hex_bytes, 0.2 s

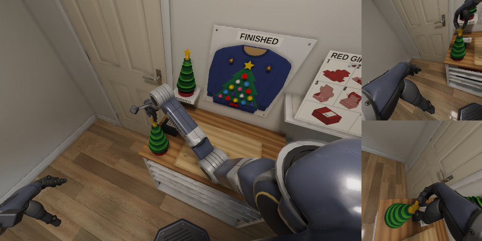R -138 544 480, 0 100 0, -54 1 84, 25, tips 15 27 124, 24 66 125, 7 67 125, -10 40 64, -22 39 57. L -363 489 99, 24 97 9, 37 0 -93, 96, tips 15 12 123, 21 -106 124, 4 -106 125, -13 -107 122, -28 -104 102. Base. Head -22 50. Camera 855, 0 77 64, 100 0 0

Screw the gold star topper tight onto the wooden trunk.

7FD8067FE80B7EA30CBFF80080080080080080080080080080080081080A800814800800800800800800000800800800800800800800800800800800800800800800800800800800800
